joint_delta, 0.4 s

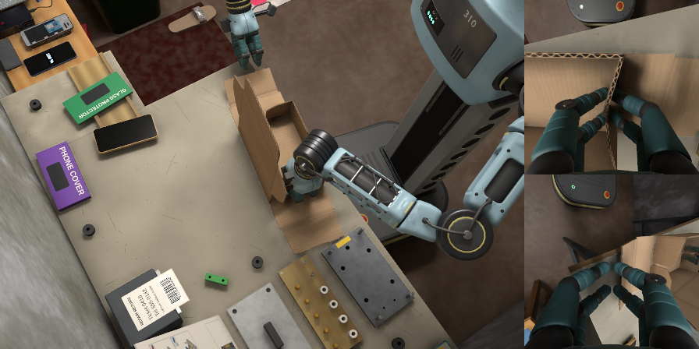R joints 91 66 -117 97 124 -52 -80, 449 -236 43, -2 55 -84, -2 84 55, 2, tips 19 -9 131, 19 10 131, -19 10 131, -19 -9 131. L joints 60 37 -75 99 67 -85 -31, 461 119 24, 2 -7 -100, -1 100 -7, 0, tips 17 2 129, 19 -10 130, -19 -8 130, -19 4 128. Torso joints 703. Base. Camera 745 471 1114, -18 -35 -92, -93 35 5

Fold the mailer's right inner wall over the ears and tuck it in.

R465507501496506524469499t500500500m500501500r500499500 L495492495483501504493500t501475482i500540469m500538470r500465471 B500500500
